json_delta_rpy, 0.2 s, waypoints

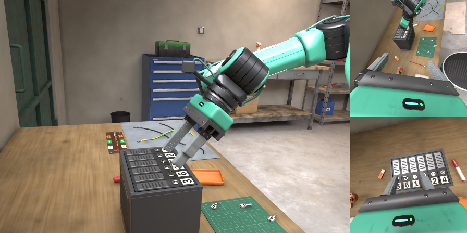R 703 -116 198, 63 -12 -77, -18 -98 2, 60. L 561 211 361, 27 -76 -59, -91 0 -42, 110. Camera 935 330 422, -44 -85 -28, -89 45 4

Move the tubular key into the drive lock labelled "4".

{"right": {"position": {"x": 2.7, "y": 5.3, "z": -5.3}, "grip": 0.45}, "left": {"position": {"x": 0.0, "y": -0.1, "z": -0.1}, "rotation": {"roll": 0.0, "pitch": -0.1, "yaw": 0.0}}}
